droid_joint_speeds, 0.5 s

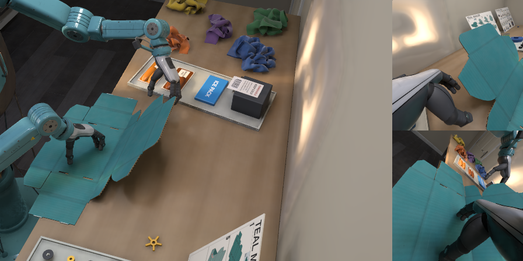R joints 36 19 -48 105 35 -76 -6, 443 -36 884, 5 -11 -99, 53 85 -6, 87, tips 15 -4 125, 22 98 125, 4 98 126. L joints 56 18 -17 57 57 -78 -8, 619 189 966, -22 -40 -89, -93 37 6, 59, tips 15 -10 124, 21 -84 126, 4 -84 125. Torso joints 356. Base. Camera 905 -796 1883, -11 69 -72, 97 22 7

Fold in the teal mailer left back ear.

[0.04, -0.02, 0.07, -0.30, 0.42, 0.14, -0.32, 0.08, 0.000, 0.000, 0.000, 0.000, 0.000, 0.000, 0.000, 0.000, 0.000, -0.56, 0.17, 0.12, 0.45, 0.11, 0.13, -0.19, 0.38, 0.000, 0.000, 0.000, 0.000, 0.000, 0.000, 0.000, 0.000, 0.000, 0.000, 0.000, 0.000, 0.000]
